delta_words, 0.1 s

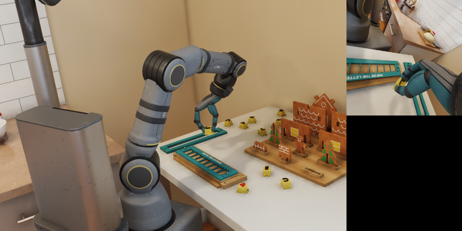R 49 527 1273, 6 99 -12, -95 9 29, 17, tips 13 24 104, 17 53 105, 3 54 105. Base. Camera 618, -4 35 94, 99 12 0

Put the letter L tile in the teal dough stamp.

R left 29 down 3 near 17 tipnear 6 ccw 25 tipleft 2 close 15t501518494i500487496m500492497
